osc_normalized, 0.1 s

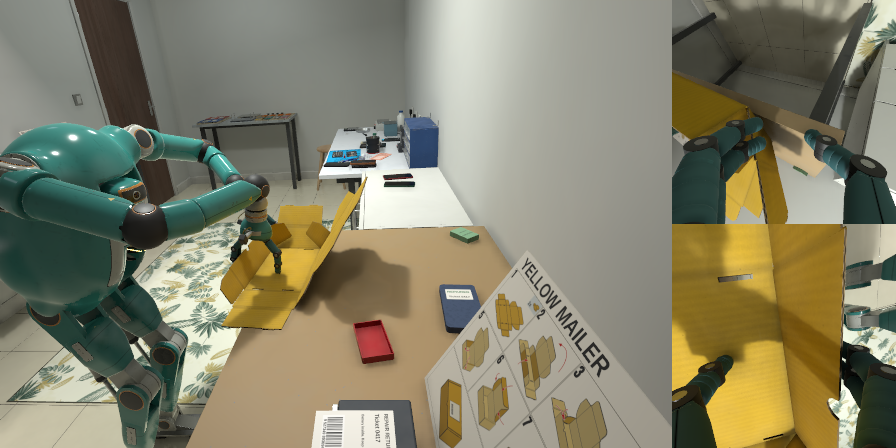R 487 -20 827, -15 3 -99, -97 16 15, 108, tips 0 -65 145, 12 60 147, -12 60 147. L 487 205 822, 63 -47 -62, 22 87 -44, 43, tips 0 31 146, 12 -31 147, -12 -27 146. Base. Camera 833 -971 1357, -10 91 -39, 99 8 -7

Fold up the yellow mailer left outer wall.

[0.000, 0.000, 0.000, 0.000, 0.000, 0.000, -0.69, 0.000, 0.000, 0.000, 0.000, 0.000, 0.000, 0.000, 0.000, 0.000, 0.009, -0.035, 0.035, 0.029, 0.028, -0.112, 0.27, 0.000, 0.000, 0.000, 0.000, 0.000, 0.000, 0.000, -0.015, 0.003, 0.000, 0.000, 0.000]
